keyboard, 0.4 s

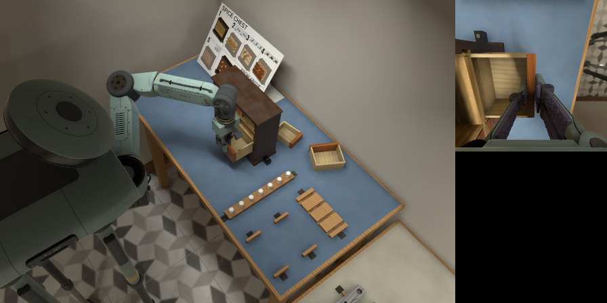R -8 1218 899, -1 100 -1, -81 -1 -58, 12. Base. Camera 1339, 0 82 58, 100 0 0

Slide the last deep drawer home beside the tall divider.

> d3 w3 x12
